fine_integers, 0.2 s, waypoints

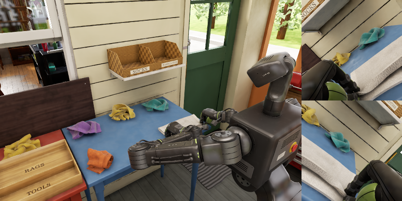R 429 -91 825, 46 1 -89, 89 1 46, 0, tips 15 33 124, 21 47 125, 7 45 124, -13 47 121, -28 49 109. L 432 140 826, 48 1 -88, -88 0 -48, 0, tips 15 -37 125, 22 -49 125, 5 -49 126, -13 -47 122, -28 -49 110. Base. Camera -293 742 1536, 75 -48 -46, -55 -84 -2
42921,-9144,82455,19482,19662,4863,0,1530,3258,12413,2071,4719,12460,681,4491,12416,-1274,4695,12139,-2774,4874,10927,43183,14010,82618,-19406,19350,-4918,0,1531,-3690,12519,2230,-4946,12542,544,-4871,12579,-1258,-4683,12202,-2771,-4881,10959,0,0,0

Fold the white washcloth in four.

43074,-9078,82668,19480,19667,4855,0,1630,4858,11913,2071,4618,12360,481,4891,12416,-1274,5495,12239,-2874,5574,11027,43360,13992,82815,-19456,19420,-4767,0,1631,-5290,11819,2030,-4646,12342,444,-5171,12379,-1358,-5683,12302,-2871,-5481,10959,-1,7,-2
